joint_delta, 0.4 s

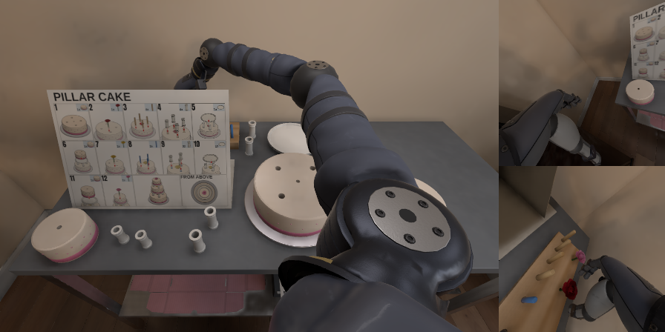R joints 91 53 -94 54 106 -52 -43, 695 -462 100, 12 -19 -97, 83 56 0, 59, tips 15 10 125, 23 84 126, 7 84 125, -10 40 66, -22 39 60. L joints 107 53 -71 117 81 -98 61, 482 204 306, 0 0 -100, -100 0 0, 96, tips 15 12 123, 21 -106 124, 4 -106 125, -13 -107 122, -28 -104 102. Torso joints 528. Base. Head -50 45. Camera 102 -62 512, 45 -54 -71, -77 -64 0

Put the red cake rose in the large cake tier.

R455498511494505533482485t500508500i500493500m500491500r500500499l501500500 L500501500500500500500500 B500500500 E501500
